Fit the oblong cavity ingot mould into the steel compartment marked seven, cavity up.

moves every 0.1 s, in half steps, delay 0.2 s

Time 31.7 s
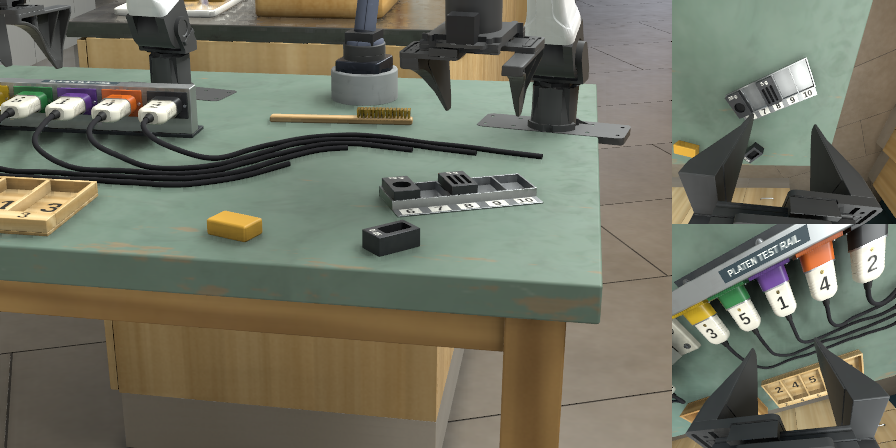C521 R403577598502600501592499460075 L538579540499600501592501461075

hold
L490504487493488499500
L474512465484472497500
L457518440474450497500
L439522414464430496500
L423526396457418495500
L414530388454410495500
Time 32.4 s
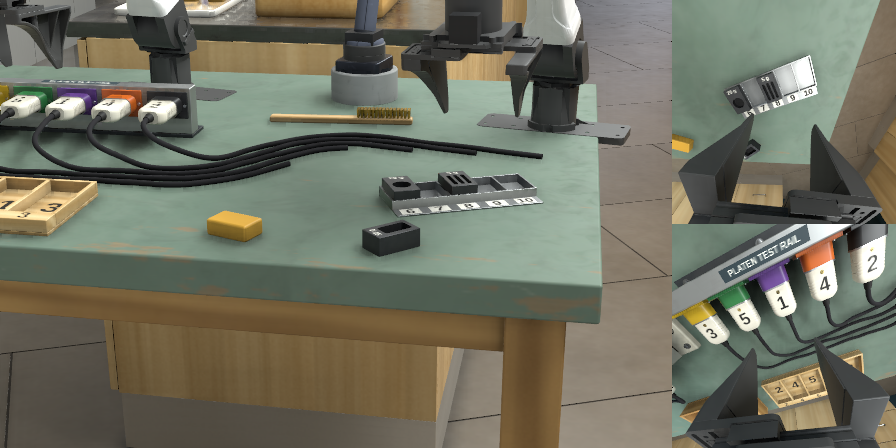C521 R403577598502600501592499460075 L536580537501600496596498472075

L414528388453406497500
L417526393454404495500
L425524400455406494500
L432526406457408492500
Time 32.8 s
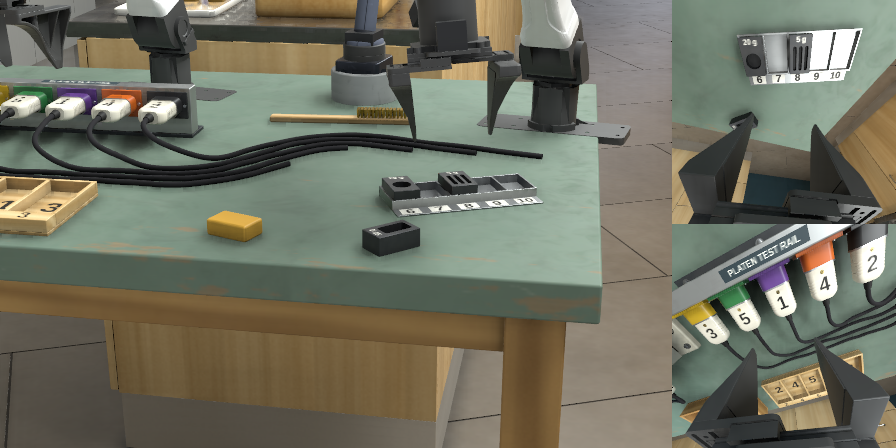C521 R403577598502600501592499460075 L525583525507598480600494506075

L436532412460416492500
L439540417465426494500
L450550432473442495500
L465562452483462496500
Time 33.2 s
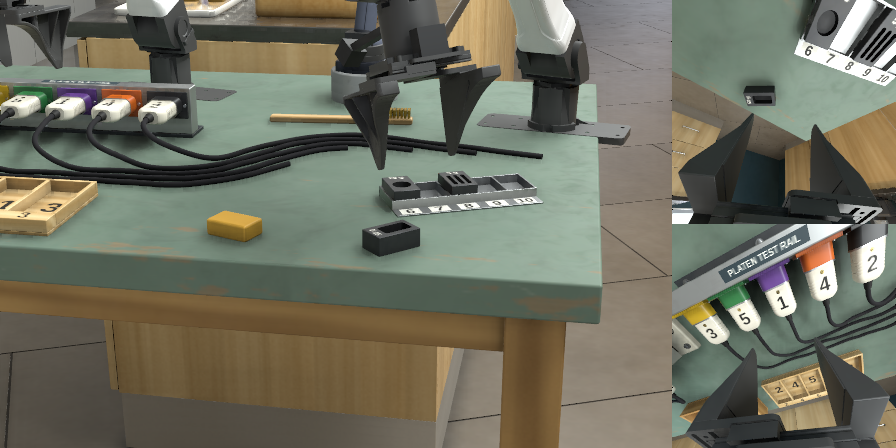C521 R403577598502600501592499460075 L515585513517593467592498540075

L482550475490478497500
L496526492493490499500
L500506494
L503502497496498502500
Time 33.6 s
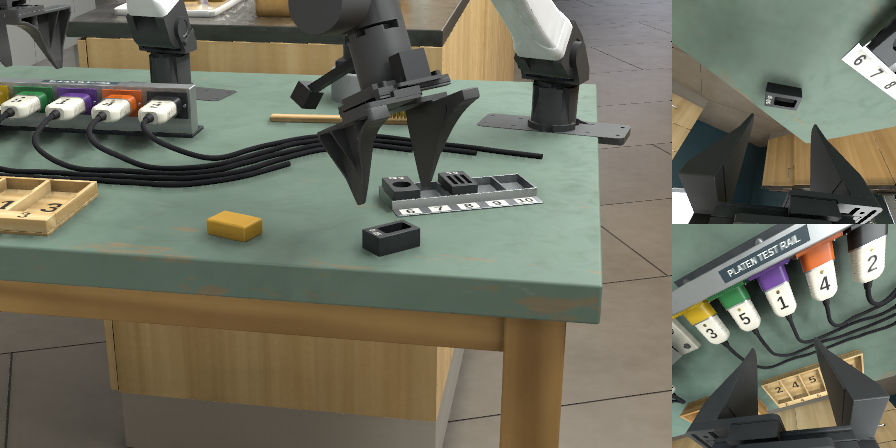C521 R403577598502600501592499460075 L512591508522590464585500553075

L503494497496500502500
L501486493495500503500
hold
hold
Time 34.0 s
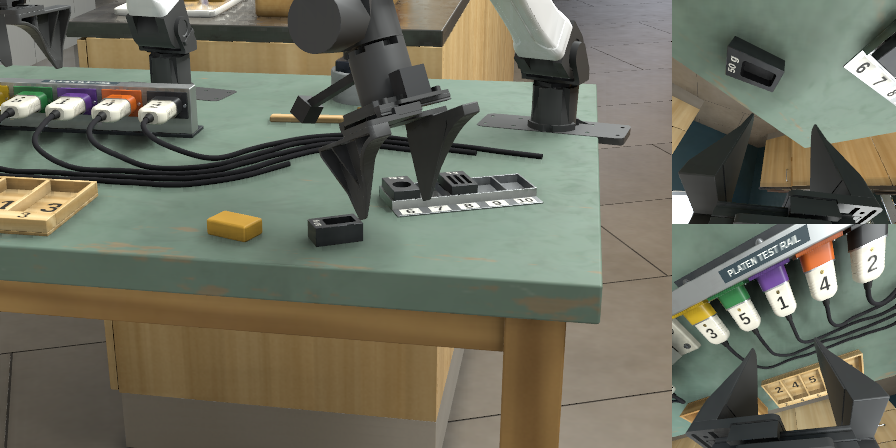C521 R403577598502600501592499460075 L512594508523591465585499553075

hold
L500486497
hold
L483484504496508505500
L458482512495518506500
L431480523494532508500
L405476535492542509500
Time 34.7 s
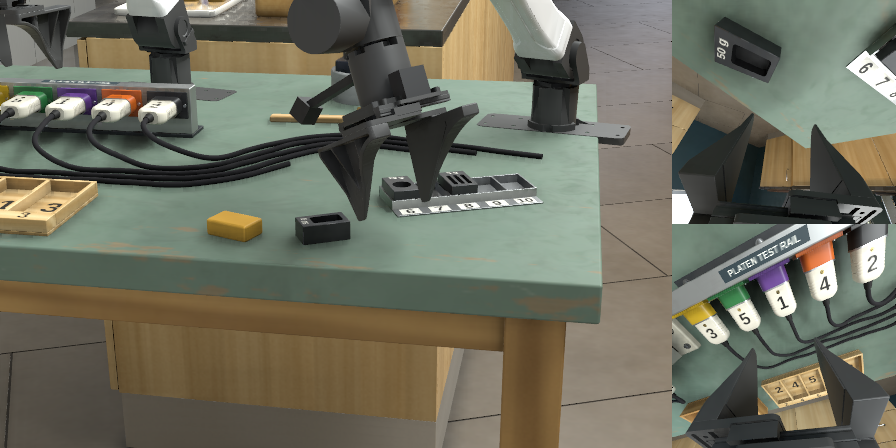C521 R403577598502600501592499460075 L512594508523591464585499553075

L390472543491548511500
L394470544491546511500
L417470537491538511500
L440470525492528509500
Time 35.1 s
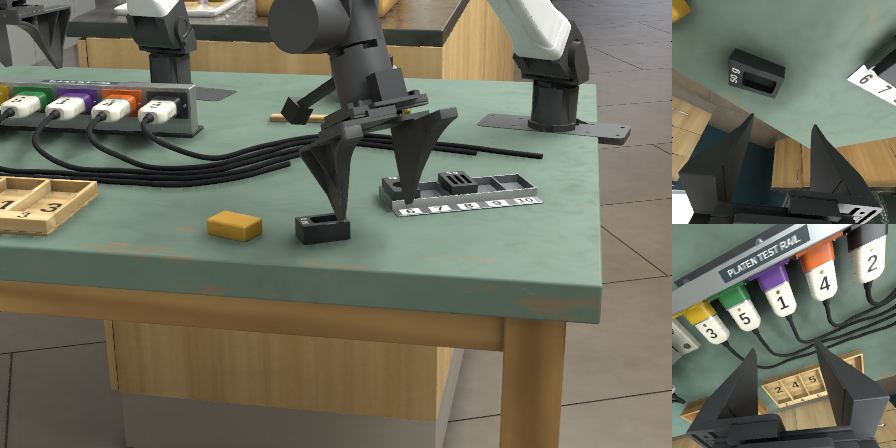C521 R403577598502600501592499460075 L503595512517591461591500541075

L461472515
L472472505494514508500
L480474502495508506500
L487476500
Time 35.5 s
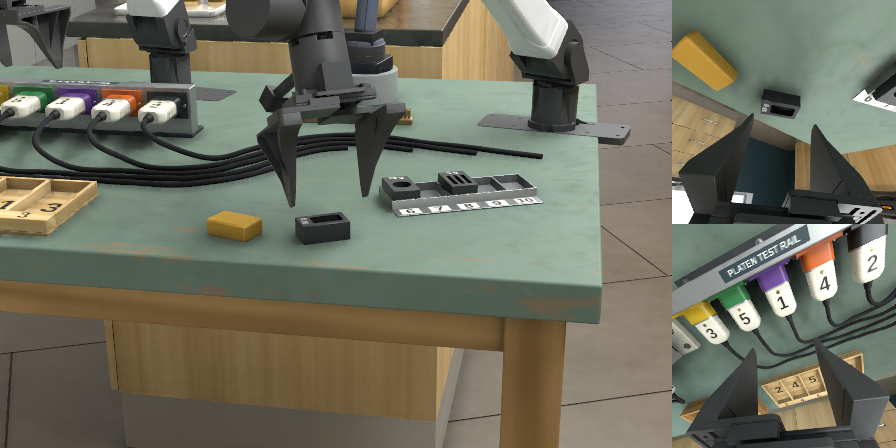C521 R403577598502600501592499460075 L495594516510590458596503529075

L490480499496504505500
L494482498495502503500
L494484498
hold
L494484498497500503500
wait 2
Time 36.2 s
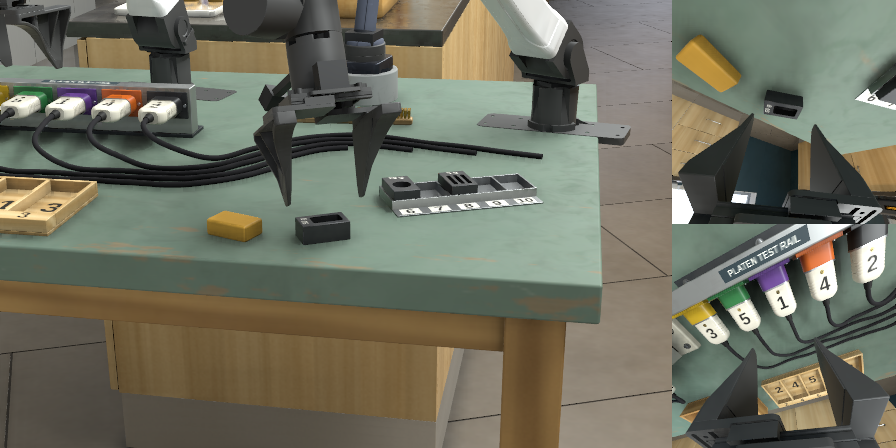C521 R403577598502600501592499460075 L494594516509590457596503528075

L494486498496500502491
L490496494492500504500
L485508490488500505500
L485516490486498504500
L488522495
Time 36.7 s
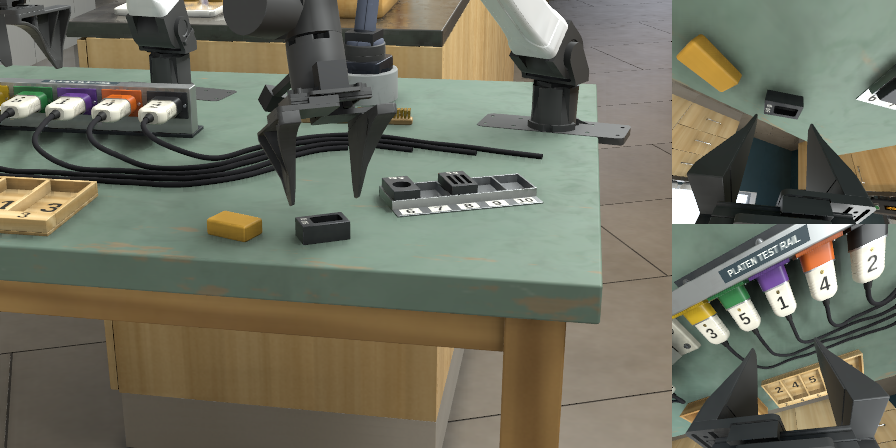C521 R403577598502600501592499460075 L494594516509590457596503528066

L490514497490500502500
L490502497
L490492497492500504500
hold
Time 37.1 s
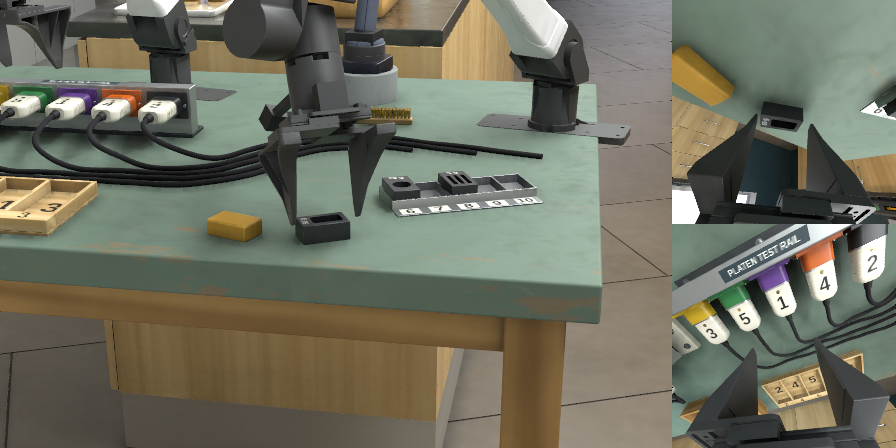C521 R403577598502600501592499460075 L494600516510590457596502528066

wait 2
L486468491489498507500
L483458486486498507500
L482456485485498508500
L480454483
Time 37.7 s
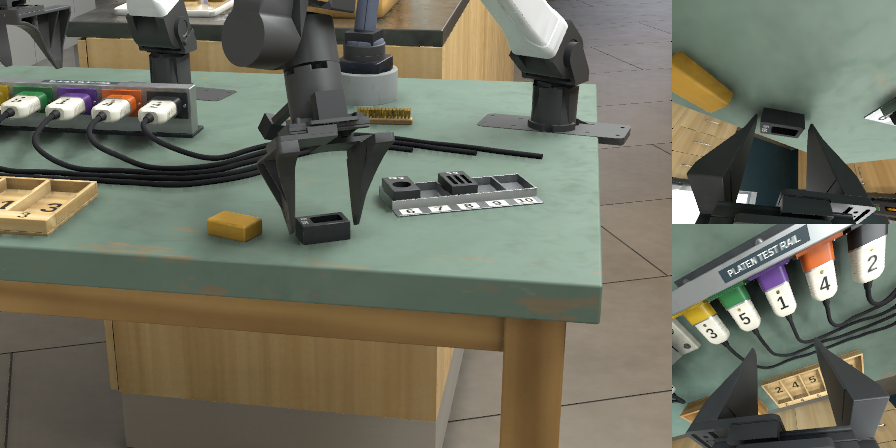C521 R403577598502600501592499460075 L494601516510589456596503528066

hold
hold
L482452485488502511500
L482452485490504512500
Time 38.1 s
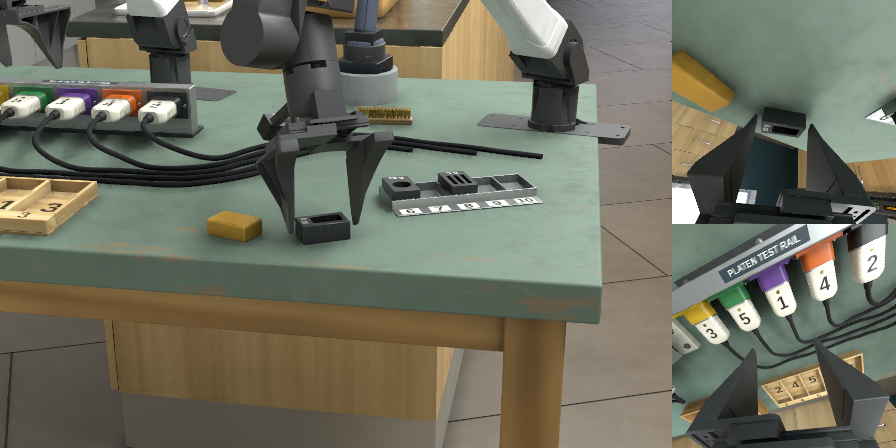C521 R403577598502600501592499460075 L494601515510589455596503528066

L483450486491504514500
L484450484
hold
L485456487
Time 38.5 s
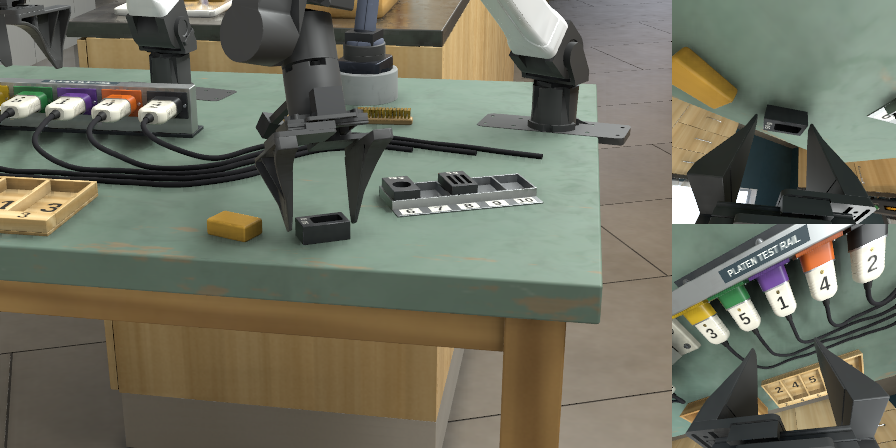C521 R403577598502600501592499460075 L493600515509589455596504528066

hold
hold
L492478494496502505460
L500496500500500500460
L502498501500500500460
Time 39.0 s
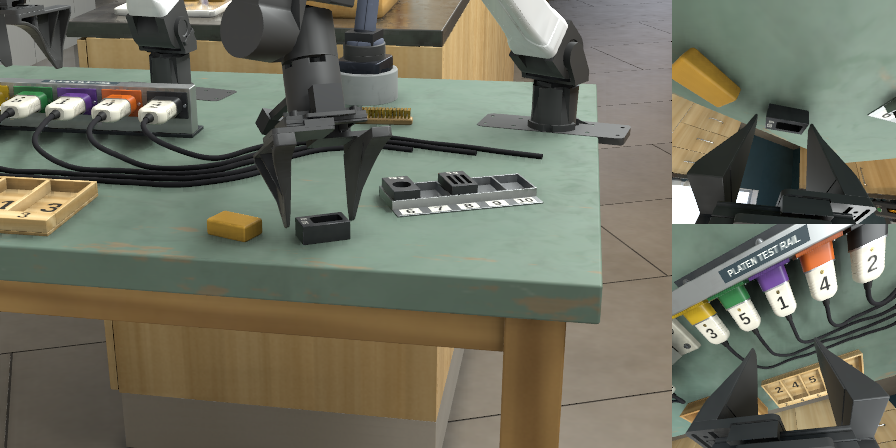C521 R403577598502600501592499460075 L493599515508589455596505527062

L502498501500500500490
L502498501500500500490
L502498501500500500490
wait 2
L503466500500502500500
L503436500497508500500
L503410497493526502500
L505390494488544505500
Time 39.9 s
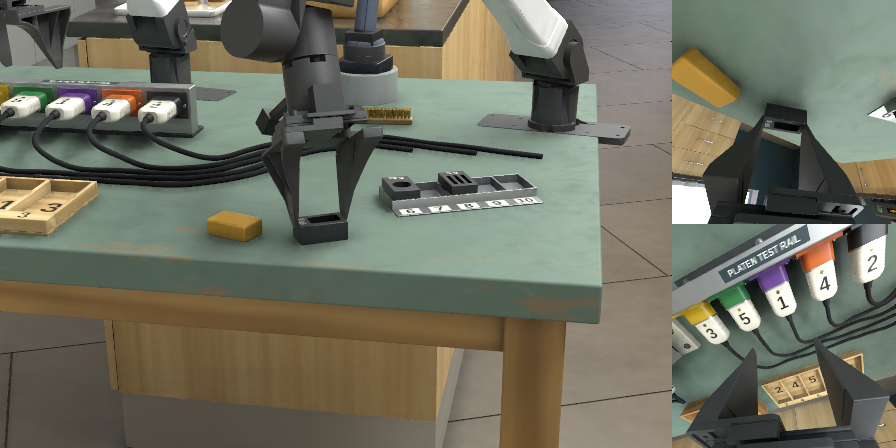C521 R403577598502600501592499460075 L493599515509589455596504527049

L511390499482564509500
L522398508477578509500
L537422518477584509500
L543452523478588505500
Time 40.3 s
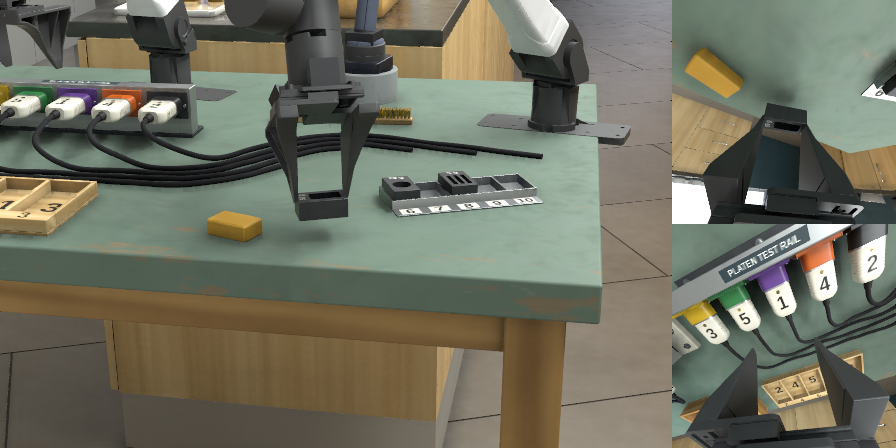C521 R403577598502600501592499460075 L495589517500588452599505510049

L543474526479588503500
L542484530479590500500
L540484534480590502500
L540478536479592503500
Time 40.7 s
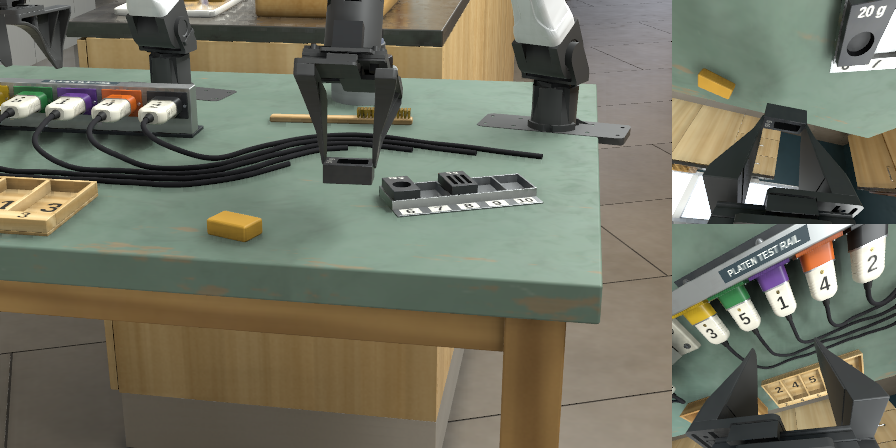C521 R403577598502600501592499460075 L503587522485586451597504477049

L537474537478590505500
L539472538478590505500
L539478544479590503500
L541482548480592502500
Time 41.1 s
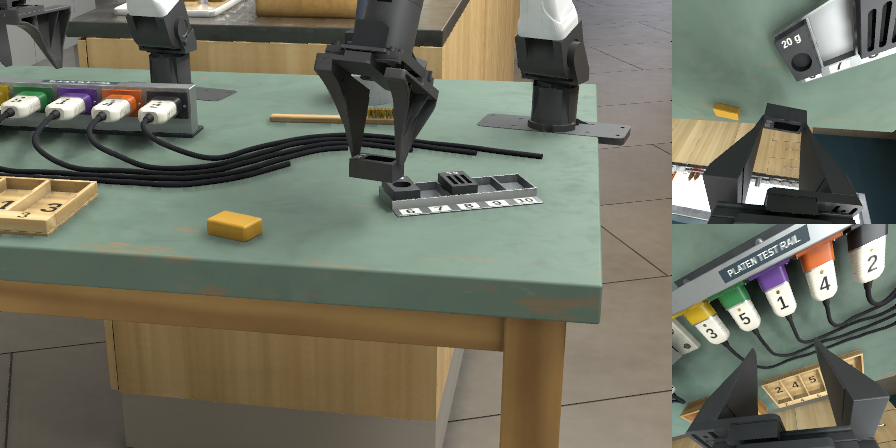C521 R403577598502600501592499460075 L510586529469584456584502445049

L546486554483592501500
L552490559486592501500
L552492559486590501500
L552496559486586501500
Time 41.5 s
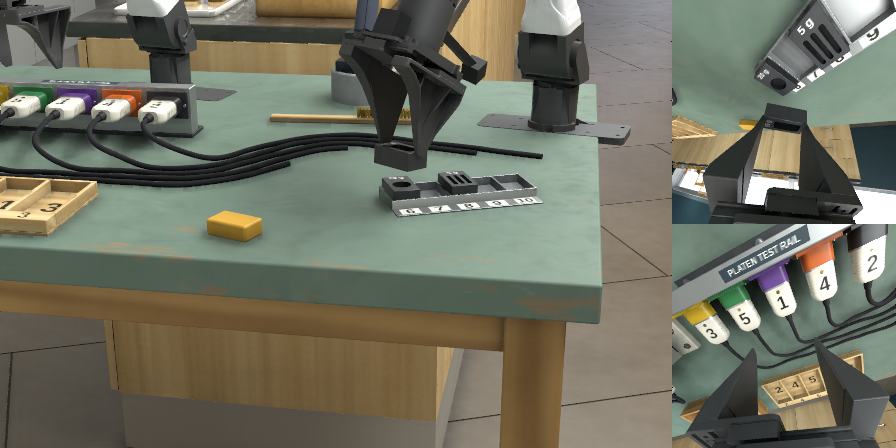C521 R403577598502600501592499460075 L517586536456583465560498420049

L548502558487578502500
L538510551489566501500
L527526536
L514538520496532502500
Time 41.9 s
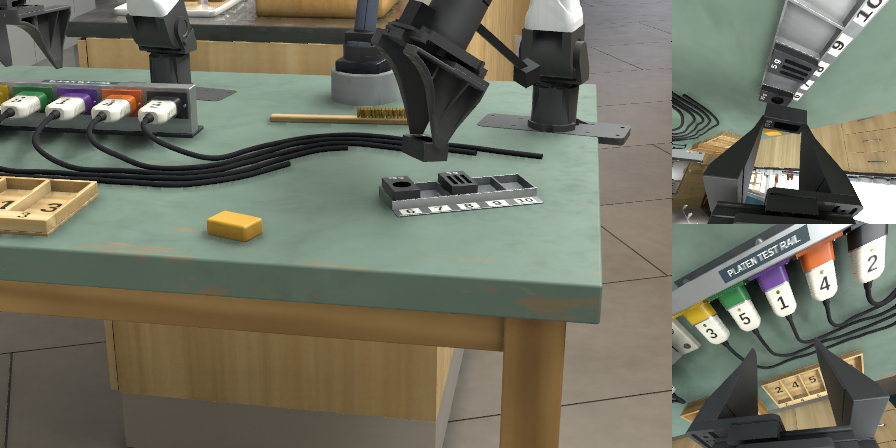C521 R403577598502600501592499460075 L524586541447582476533493406049

L508540512499518502500
L504534508500510503500
L500522500500504503500
L498514496
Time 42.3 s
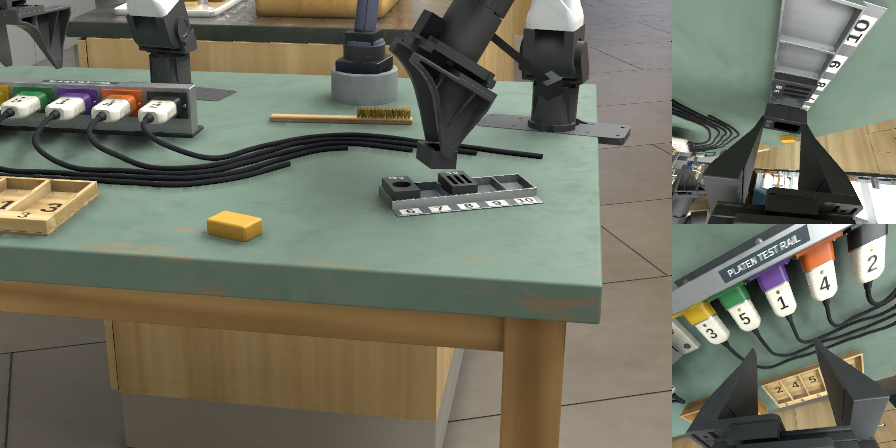C521 R403577598502600501592499460075 L526590545446582482521493403049

L497506495499500502500
L497502495
L497502495499500502500
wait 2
L493504489494498500500
L489506483490498499500
L487508481487498500500
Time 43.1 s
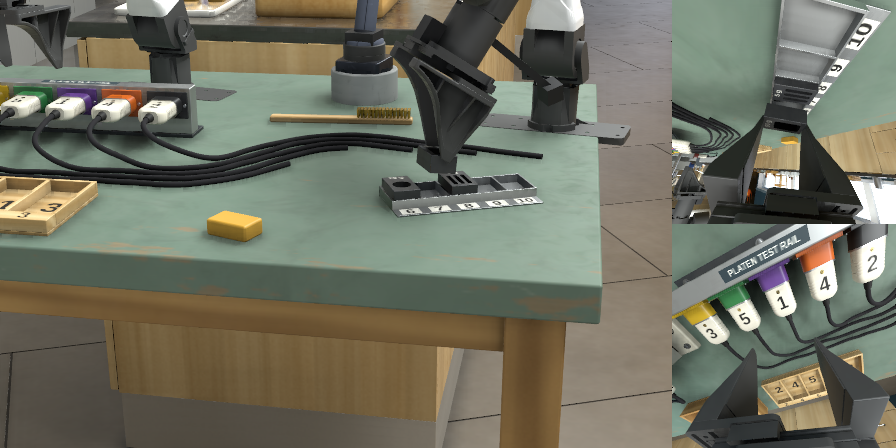C521 R403577598502600501592499460075 L526591545445582482521492402049

L490512481
L492518488491498498500
L494524495497498497500
L495526496
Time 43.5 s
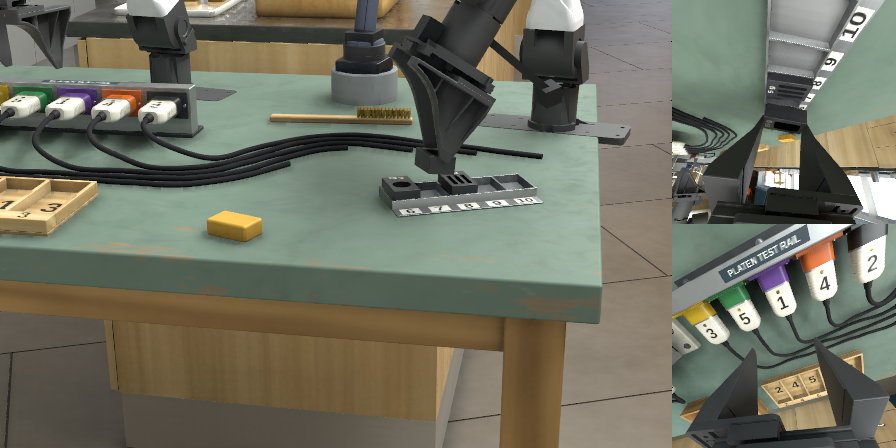C521 R403577598502600501592499460075 L525591543445581478521488403049

L494530498
L493532499
L493532499
L492532501
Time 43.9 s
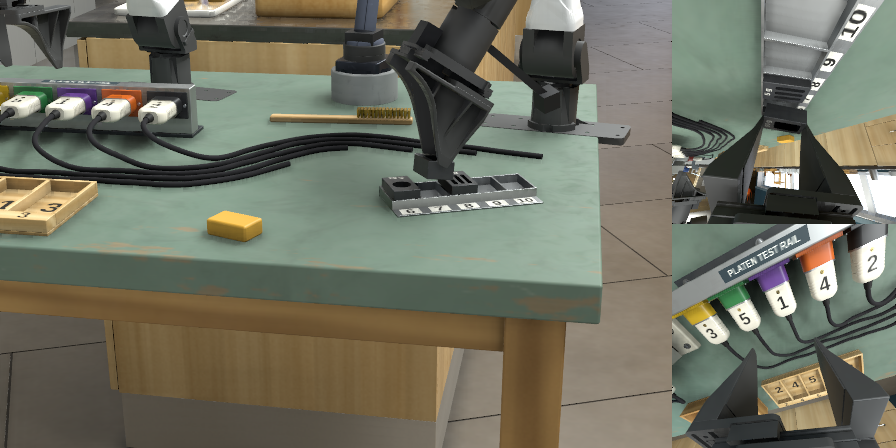C521 R403577598502600501592499460075 L524593542446581477521487403049

L493528499
L497528500
L500524500
L503512503497500500500
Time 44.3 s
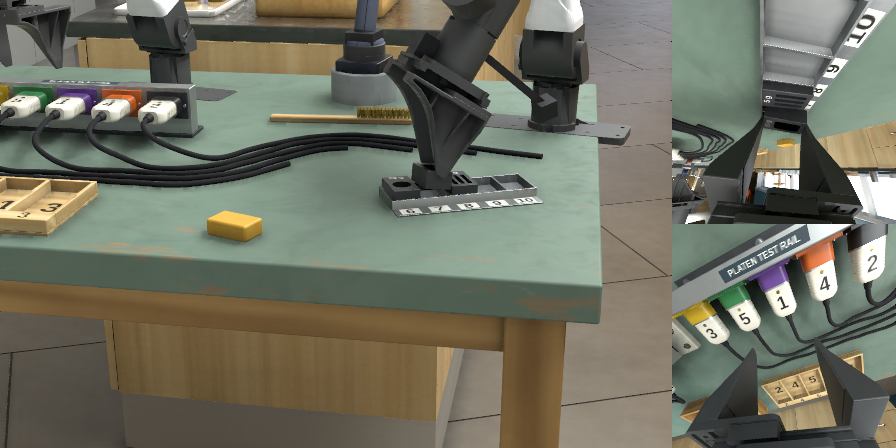C521 R403577598502600501592499460075 L524595542446581478521487403049

L506500505493500502500
L508496506
L509496511
L509502518503500497500
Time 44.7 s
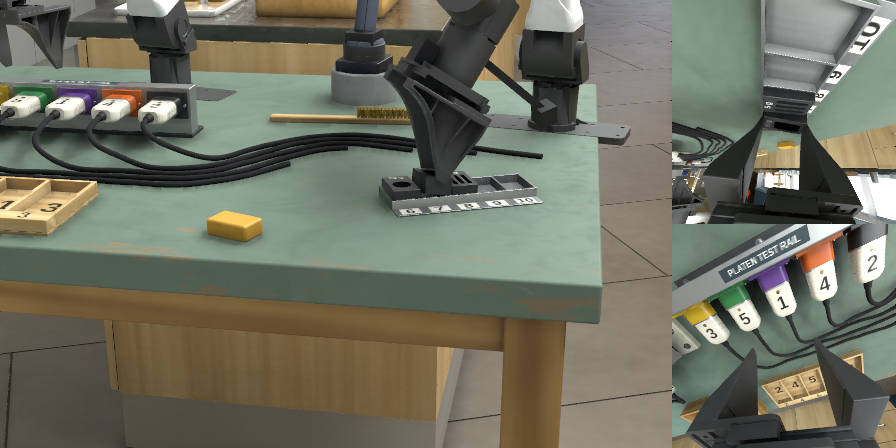C521 R403577598502600501592499460075 L524596543445581477521487403049

L508516522512500489500
L506524524523500482500
L509528523531500476500
L506530515536498473500
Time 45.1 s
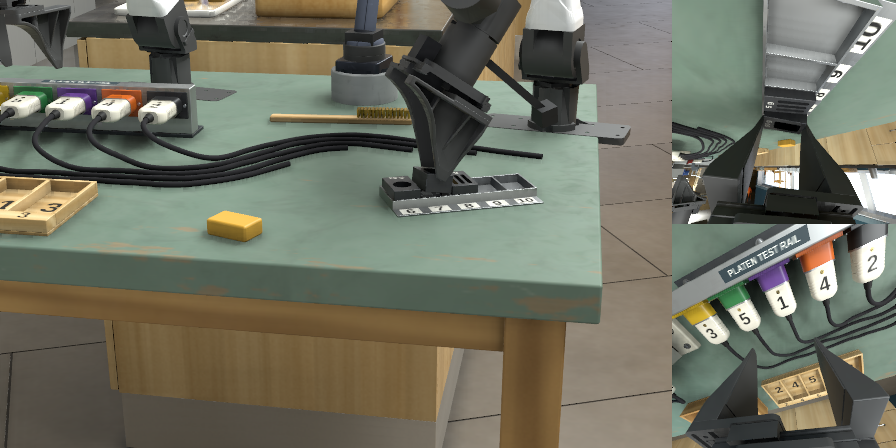C521 R403577598502600501592499460075 L524596543445580477521486403049

L502528507533498473500
L500520503
L497512497516498484500
hold
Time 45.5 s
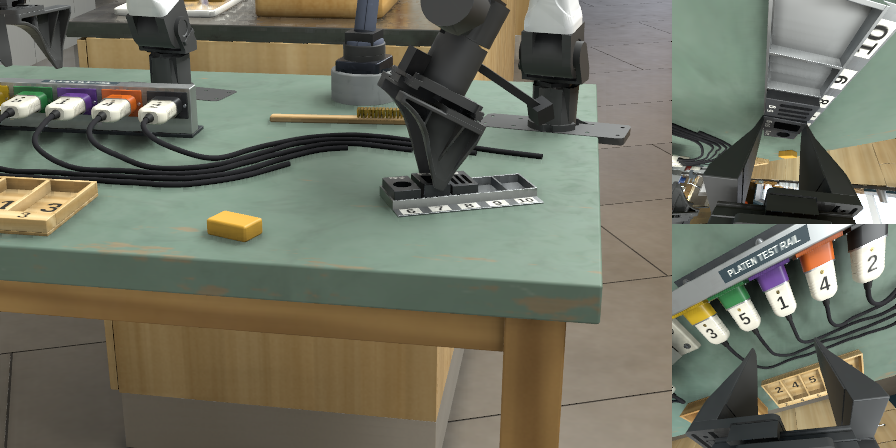C521 R403577598502600501592499460075 L523599543452587487520496402049

hold
L498506499
hold
L498506499503500497526
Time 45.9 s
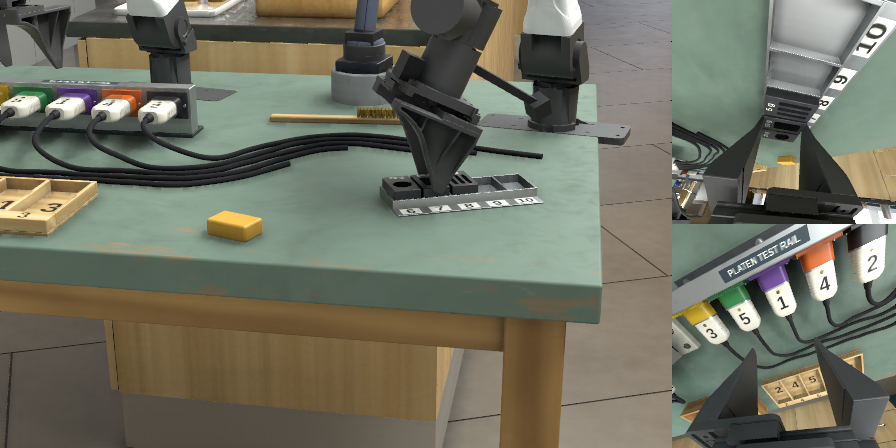C521 R403577598502600501592499460075 L523599543455588489520498402049

L500502500501500498500
L500500500500500500500
hold
L500494503
L504476508503500500500
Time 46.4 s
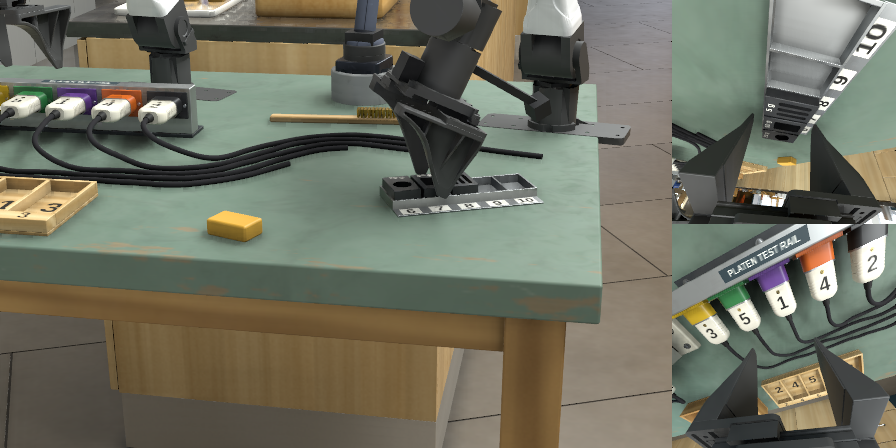C521 R403577598502600501592499460075 L523599543455589489521499402075

L508454515504500498500
L517426520507500498500
L521396518506502500500
L518368513500502503500
L516360509496502505500
L513374503495502506500
